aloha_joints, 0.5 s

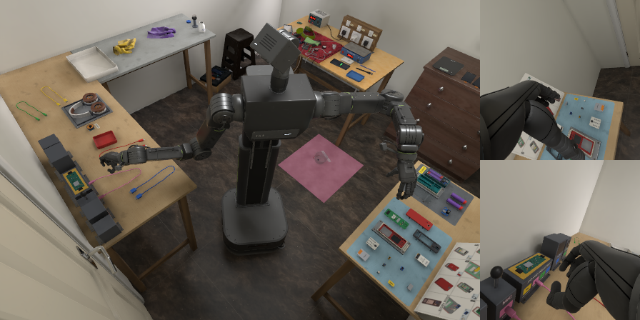R joints -12 16 73 105 -23 -68 73, 102 -737 186, 16 -53 -83, -67 -68 31, 10, tips 14 23 91, 15 56 92, 5 37 62, -8 34 55, -18 33 50. L joints -55 74 70 129 76 -73 25, 392 412 344, 0 0 -100, -100 0 0, 81, tips 13 10 103, 18 -89 104, 3 -90 105, -11 -90 102, -24 -88 86. Torso joints 819. Base. Camera 900 -261 1213, -61 10 -79, 11 99 4
[-0.959, 1.292, 1.219, 2.244, 1.333, -1.267, 0.428, 1.00, 0.013, 0.010, 0.103, 0.018, -0.089, 0.104, 0.003, -0.090, 0.105, -0.011, -0.090, 0.102, -0.024, -0.088, 0.086, -0.203, 0.273, 1.271, 1.838, -0.396, -1.194, 1.278, 0.13, 0.014, 0.023, 0.091, 0.015, 0.056, 0.092, 0.005, 0.037, 0.062, -0.008, 0.034, 0.055, -0.018, 0.033, 0.050, 0.819, 0.000, 0.000, 0.000]

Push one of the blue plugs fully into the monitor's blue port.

[-0.959, 1.302, 1.215, 2.244, 1.330, -1.265, 0.437, 1.00, 0.013, 0.010, 0.103, 0.018, -0.089, 0.104, 0.003, -0.090, 0.105, -0.011, -0.090, 0.102, -0.024, -0.088, 0.086, -0.199, 0.278, 1.267, 1.827, -0.400, -1.192, 1.281, 0.13, 0.014, 0.023, 0.091, 0.015, 0.056, 0.092, 0.005, 0.037, 0.062, -0.008, 0.034, 0.055, -0.018, 0.033, 0.050, 0.819, -0.021, 0.022, 0.109]
